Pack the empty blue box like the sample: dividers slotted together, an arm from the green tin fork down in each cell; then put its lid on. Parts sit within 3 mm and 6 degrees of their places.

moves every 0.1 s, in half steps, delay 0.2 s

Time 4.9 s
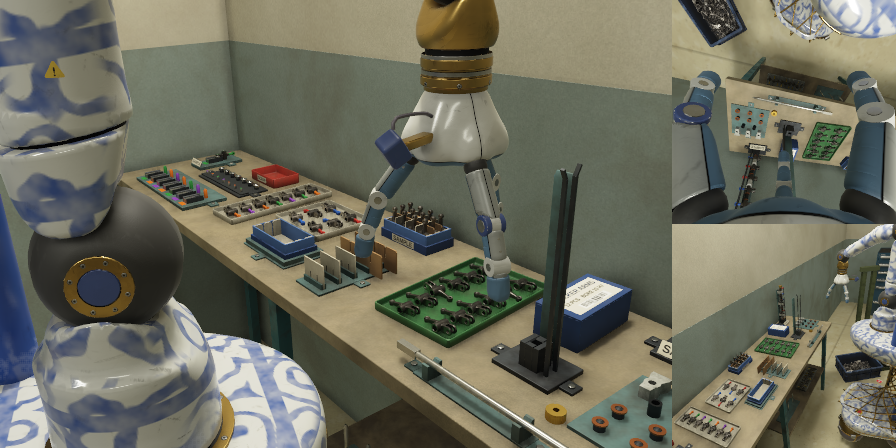C521 R525558385500600500468500595142t500418647i571541647m429541647e454463361

hold
R500500500500506500500t500506500i495497500m505497500
R500500500500514500500t500512500i490494500m510494500
R500500500500528500500i490494500m510494500
R500500500500546500500t500509499i491495499m509495499
R500500500500562500500t500506500i491495500m509495500
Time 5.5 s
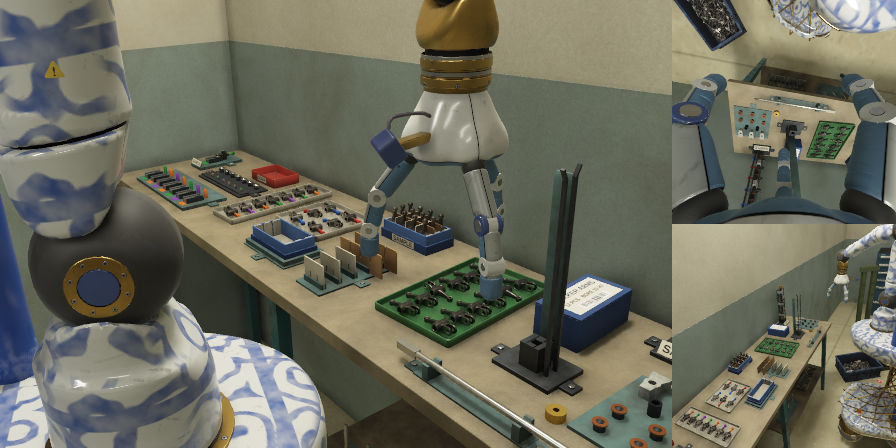C521 R525558385501600500479500598127t500429647i562536647m438536647e454463361

R500500500500576500500t500505500i490495500m510495500
R500498500500586500500t500506500i490494500m510494500
R500498500500592500500t500507500i490494500m510494500
R500500500500592500500t500508500i490494500m510494500
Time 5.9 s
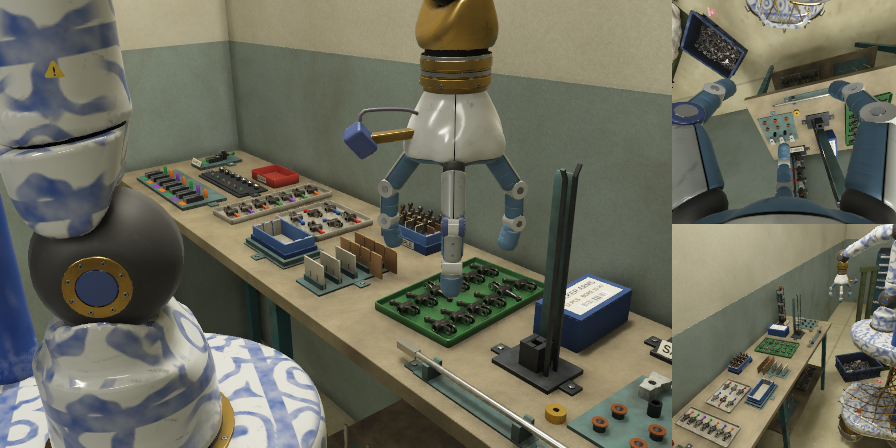C521 R525558385501600500531500595105t500436647i551530647m449530647e454463361

R500500500500588500500t500508500i490494500m510494500
R501500499500580500500t500508500i490494500m510494500
R500500500500568500500t500508500i490494500m510494500
R500500500500552500500t500509500i489494500m511494500
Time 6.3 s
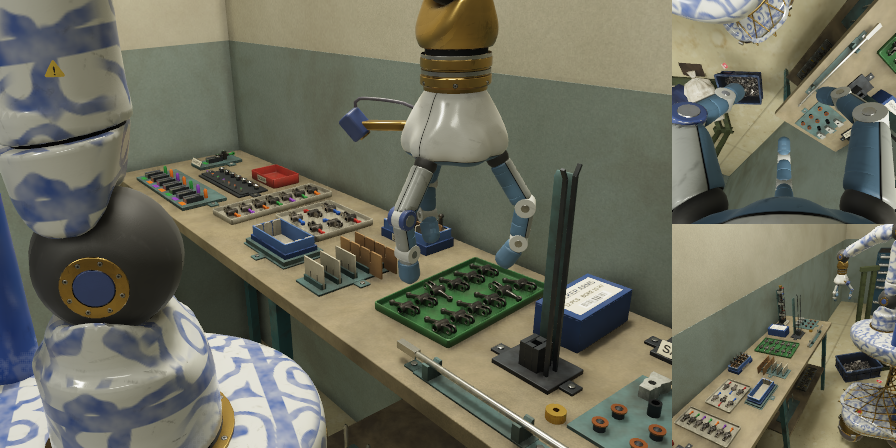C521 R525558385501600500582500557081t500446647i539523647m460523647e454463361

R500500500500534500500t500509500i489494500m511494500
R500500500500518500500t500512500i489494500m511494500
Rt500512500i489494500m511494500
Rt500512500i489493500m511494500
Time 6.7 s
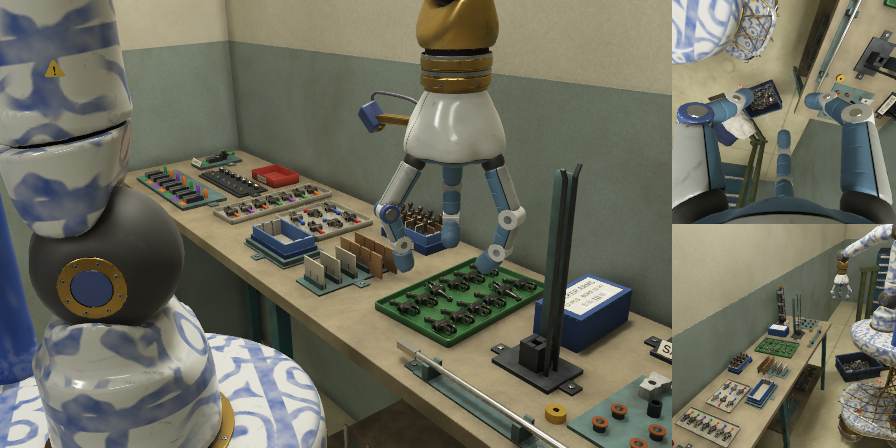C521 R525558385500600500595500532055t500457647i527516647m473516647e454463361

Rt500512500i495497500m505497500
Rt500512500i495497500m505497500
Rt500512500i496498500m504498500
Rt500502500i496498499m504498499
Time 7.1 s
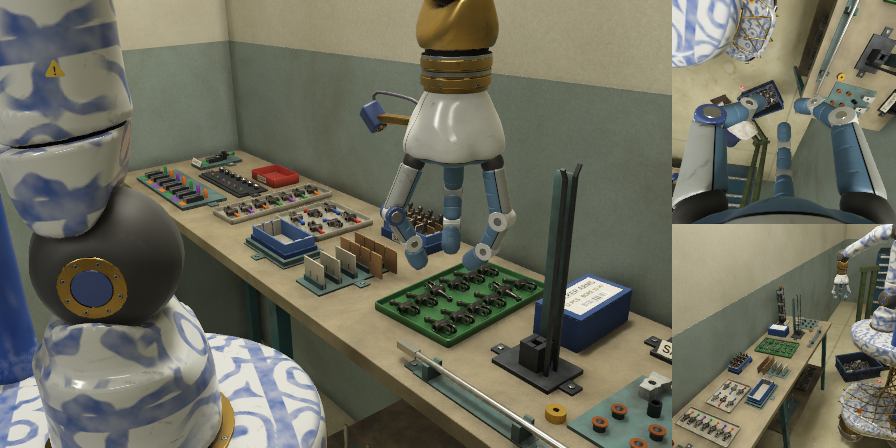C521 R525558385500600500595500532031t500472647i519511647m481511647e454463361

Rt500508496i486492493m514492493
Rt500504500i499499500m501499500 B500503501
Rt500507498i494496497m506496497 B501508503
Rt500511496i488493493m511493493 B502515506
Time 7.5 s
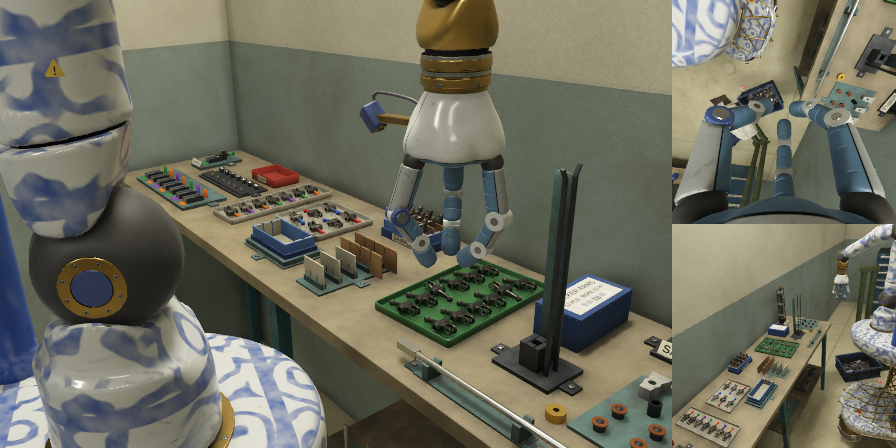C521 R525558385500600500595500532011t500481645i509505644m491506644e454463362

Rt500500501i504503502m496502502 B504522509
B504528511
Rt500495503 B505534513
Rt500498501 B505540515
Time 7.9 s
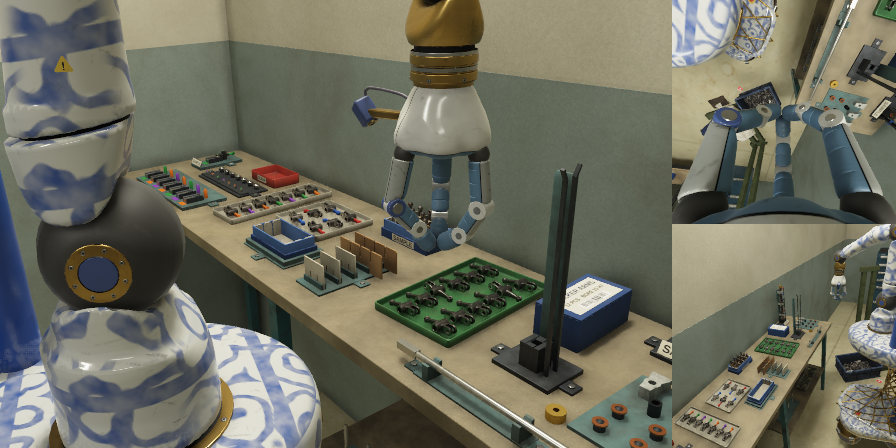C521 R523558395500600500594500535010t500484645i510506645m489506645e452463371

B506545518
Ri501500500m499501500 B507549519
B508552521
B508556522
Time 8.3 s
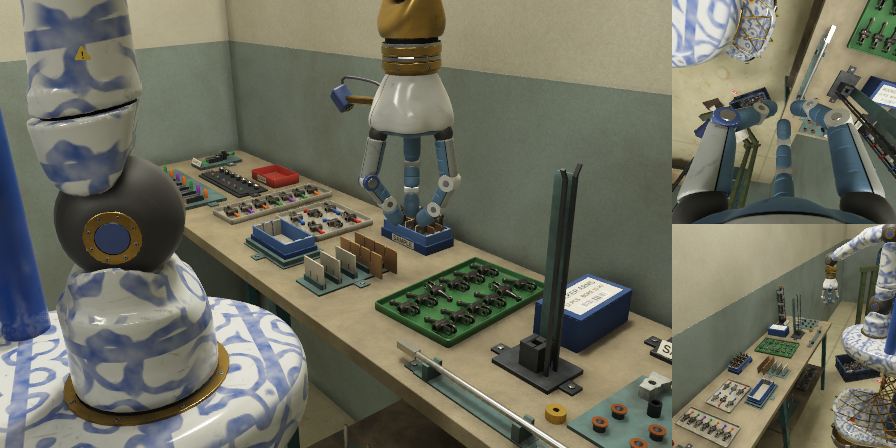C521 R517558418500600500592500539018t500482646i515509647m485508647e448463390

B507558523
B507559523
B508560523
B508560523
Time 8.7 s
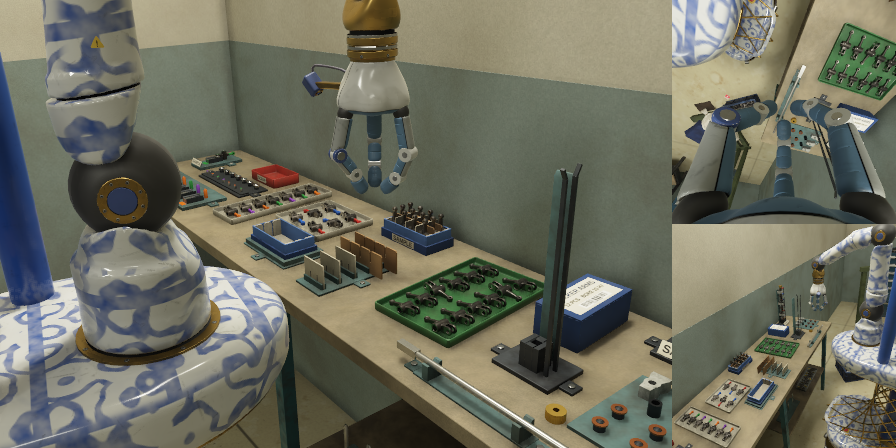C521 R507558447500600500589500545019t500482646i515509647m485509647e441463414

B508558523
B507556522
B507554521
B507551520
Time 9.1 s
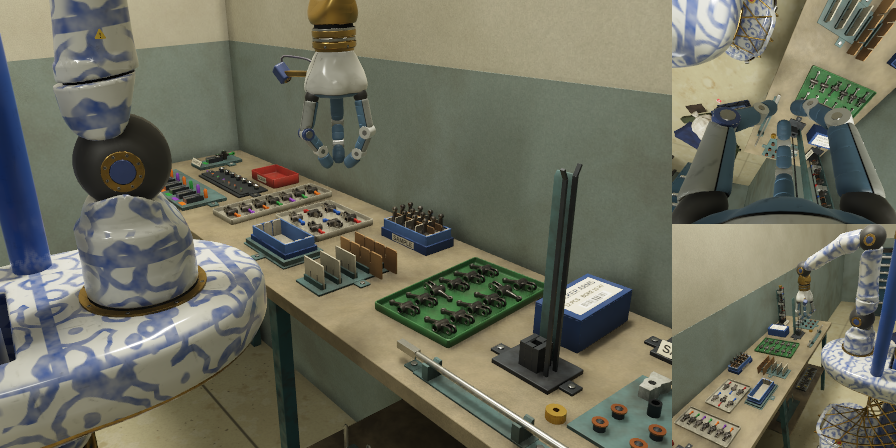C521 R496558476500600500586500551019t500482646i515509647m485509647e431463438

B507546518
B506541516
B505536514
B504530512
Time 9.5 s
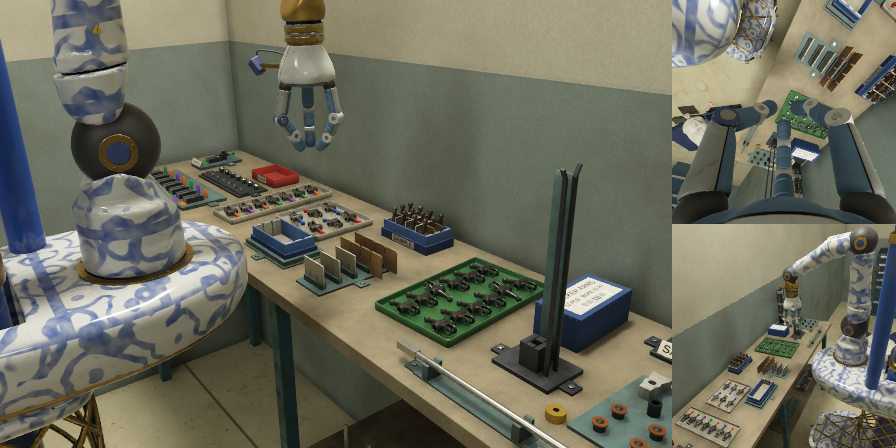C521 R485558498500600500583500556019t500482646i515509647m485509647e423463457

B503523509
B503516506
B502510504
hold
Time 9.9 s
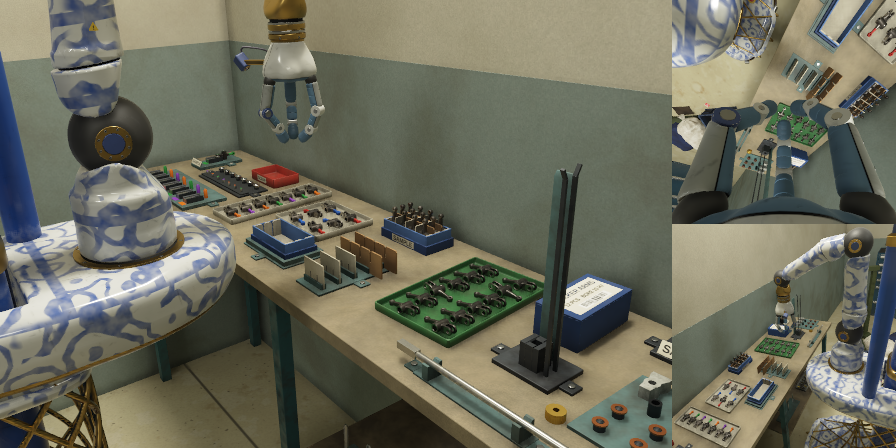C521 R479558510501600500581500558019t500482646i515509647m485509647e418463467

hold
hold
hold
hold
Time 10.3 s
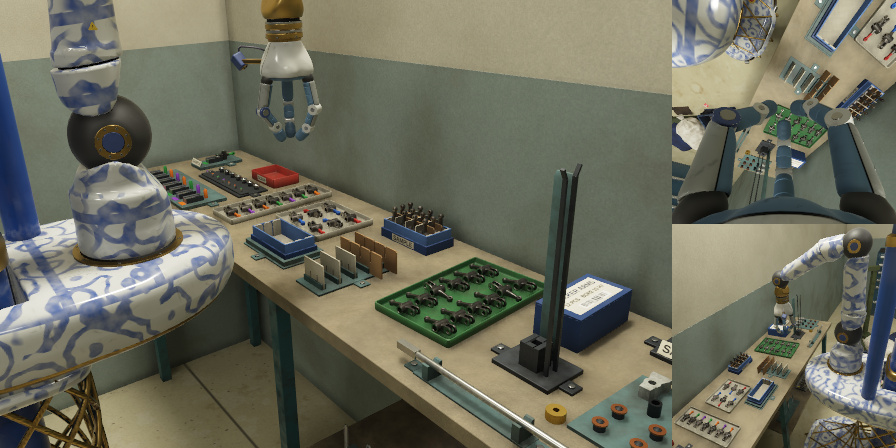C521 R479558511500600500581500558019t500482646i515509647m485509647e418463468

hold
R507512504
R517526511
R526540516
